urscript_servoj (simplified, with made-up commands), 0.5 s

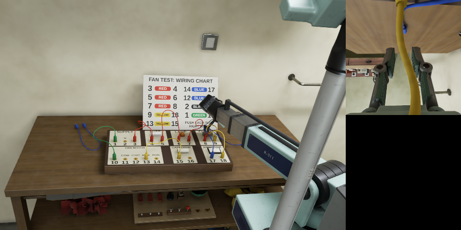R joints -19 87 79 80 -44 -96 -79, 653 39 99, 8 -70 -71, 99 11 0, 27. Torso joints 647. Base. Camera -560 622 884, 85 -18 -49, -16 -98 9
servoj([-0.3261, 1.5127, 0.079, 0.080, -0.7612, -1.6800, -1.3807])
rq_move(182)
set_torso([0.647])
set_base([0.000, 0.000, 0.0000])

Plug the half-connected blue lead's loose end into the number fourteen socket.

servoj([-0.3119, 1.4817, 0.078, 0.078, -0.7888, -1.6351, -1.3788])
set_base([0.000, 0.000, 0.0001])
